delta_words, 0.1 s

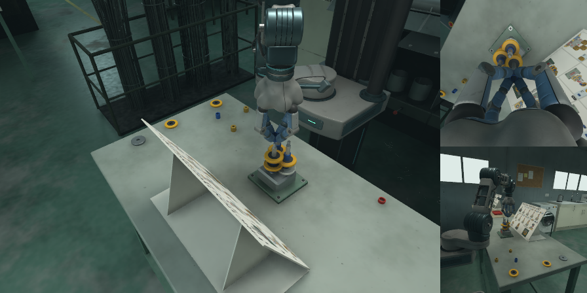R 109 464 579, 0 100 -1, -80 0 -60, 12, tips 0 -16 156, 16 0 156, 0 15 156, -15 0 156. Base. Camera 1503, -4 65 76, 100 6 0

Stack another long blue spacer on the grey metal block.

R down 4 near 1 tipaway 0 close 11t500513493i478500488m500478488r522500487 B500500500
